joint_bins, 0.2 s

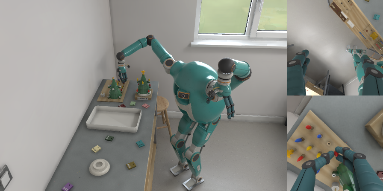R joints 81 123 -80 104 112 -71 -99, 332 -567 80, 0 3 -100, -11 99 3, 2, tips 0 -10 145, 12 8 147, -12 9 146. L joints 18 143 4 57 -43 115 -103, 358 513 434, 0 0 -100, 0 -100 0, 126, tips 0 75 145, 12 -74 147, -12 -74 147. Torso joints 428. Base. Camera 1214 1164 1180, -45 -71 -55, -84 55 -3

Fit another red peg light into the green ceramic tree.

137 127 130 140 124 122 172 0 128 128 128 128 128 128 128 128 128 128 128 128 128 128 128 128 255 128 128 128 128 128 128 128 128 128 128 128 128 128
